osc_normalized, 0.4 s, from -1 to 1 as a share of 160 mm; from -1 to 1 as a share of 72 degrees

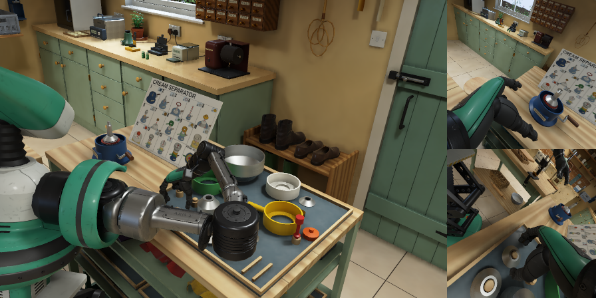R 361 -295 60, 0 0 -100, 25 97 0, 62, tips 15 9 124, 24 86 126, 6 85 126, -10 40 66, -21 39 60. L 577 242 171, 25 -78 -57, -95 -31 1, 96, tips 15 12 123, 23 -106 124, 6 -106 125, -10 -40 66, -21 -39 60. Base. Camera -562 -569 738, 88 13 -45, 17 -98 5

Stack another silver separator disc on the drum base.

[-0.010, -0.004, -0.001, 0.003, 0.001, 0.002, -0.29, 0.000, 0.000, 0.000, 0.000, 0.000, 0.000, 0.000, 0.000, 0.000, 0.000, 0.000, 0.000, 0.000, 0.000, 0.000, 0.000, 0.000, 0.000, 0.000, 0.000, 0.000, -1.00, 0.000, 0.000, 0.000, 0.000, 0.000, 0.000, 0.000, 0.000, 0.000, 0.000, 0.000, 0.000, 0.000, 0.000, 0.000, 0.000, 0.000, 0.000]
